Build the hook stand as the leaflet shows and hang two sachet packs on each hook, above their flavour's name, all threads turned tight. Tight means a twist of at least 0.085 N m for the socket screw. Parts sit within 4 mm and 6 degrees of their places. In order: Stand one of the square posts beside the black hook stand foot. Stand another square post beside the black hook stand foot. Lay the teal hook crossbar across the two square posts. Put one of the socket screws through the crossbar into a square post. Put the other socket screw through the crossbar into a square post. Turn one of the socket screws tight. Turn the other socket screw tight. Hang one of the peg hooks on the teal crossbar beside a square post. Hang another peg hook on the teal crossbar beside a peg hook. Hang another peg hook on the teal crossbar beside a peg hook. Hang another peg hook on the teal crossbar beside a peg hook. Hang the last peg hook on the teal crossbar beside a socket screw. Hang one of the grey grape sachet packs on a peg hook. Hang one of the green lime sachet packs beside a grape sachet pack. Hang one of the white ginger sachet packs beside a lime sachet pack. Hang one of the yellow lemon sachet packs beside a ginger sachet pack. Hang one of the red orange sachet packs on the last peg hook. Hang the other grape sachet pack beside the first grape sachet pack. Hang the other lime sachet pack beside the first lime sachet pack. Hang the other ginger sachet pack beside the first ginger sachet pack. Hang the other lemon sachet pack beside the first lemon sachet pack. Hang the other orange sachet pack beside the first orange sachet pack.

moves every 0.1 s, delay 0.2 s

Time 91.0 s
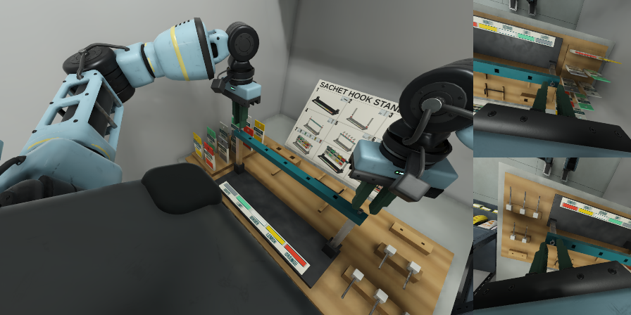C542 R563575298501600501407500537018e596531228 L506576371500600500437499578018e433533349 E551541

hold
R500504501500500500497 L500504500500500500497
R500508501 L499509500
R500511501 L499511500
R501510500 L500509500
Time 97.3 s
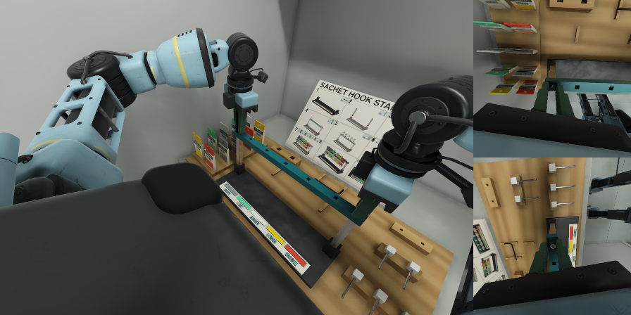C542 R564580298500600501429500430018e590513226 L506581371500600500542500409017e433536349 E551541

R500500500500496500500 L500500500500496500500
R500501500500478500500 L500500500500478500500
R500500500500459500500 L500500500500459500500
R500500500500450500500 L500500500500450500500
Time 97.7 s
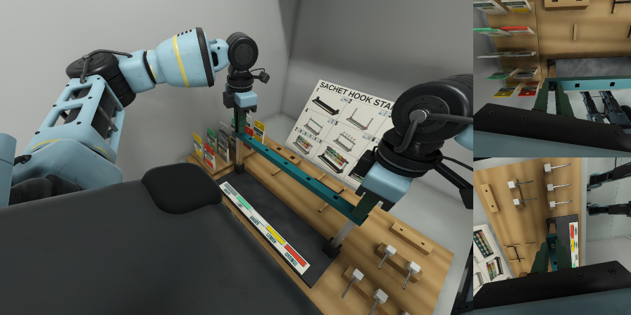C542 R564579298500600501431500428014e590513226 L506581371500600500544500410015e433536349 E551541

R500500500500448500500 L500500500500448500500
R500501500500447500500e503507500 L500500500500448500500e499497500
R500500500500447500500 L500500500500448500500
R500500500500448499500 L500499500500447500500
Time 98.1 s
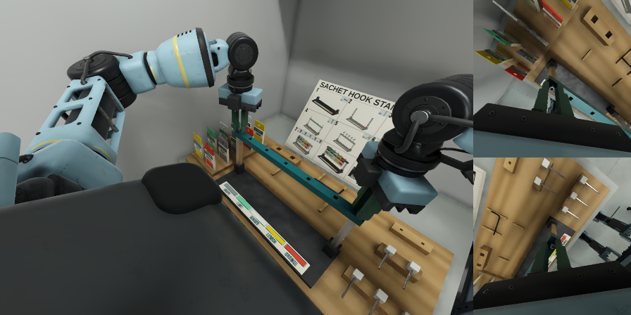C542 R563579298500600501498501400014e592517227 L506581371500600500593500463015e433536349 E551541

R500501500500448500500 L500501500500447500500
R500500500500448500500 L500500500500448500500e499498500
R500500500500447500500 L500500500500448500500
R500500500500448500500 L500500500500448500500
